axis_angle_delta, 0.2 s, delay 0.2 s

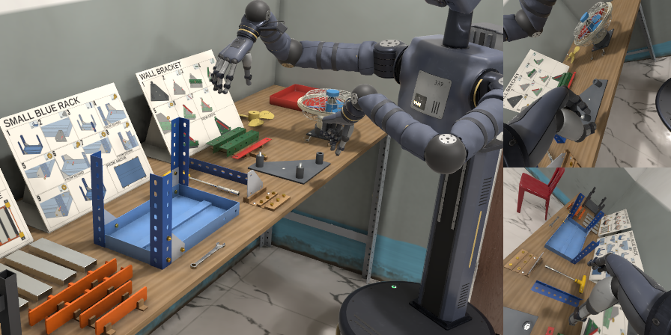R 580 -317 1082, 0 0 -100, 94 34 0, 96, tips 15 -12 123, 21 106 124, 4 106 125, -13 107 122, -28 104 102. L 352 -118 919, 12 -7 -99, 26 97 -4, 8, tips 15 -30 124, 15 -64 126, 6 -44 74, -10 -40 66, -22 -39 60. Base. Camera 1611 1275 1638, -52 -76 -39, -83 55 5

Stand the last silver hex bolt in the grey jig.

right position: -0.1 0.0 0.1; thumb: 0.0 0.0 0.0; ring: 0.0 0.0 0.0
left position: -0.1 0.0 0.0; gripper: 0.9; thumb: 0.0 0.0 0.0; index: 0.0 0.0 0.0; middle: 0.0 0.0 0.0; ring: 0.0 0.0 0.0; little: 0.0 0.0 0.0
base: 0.0 0.0 -14.3
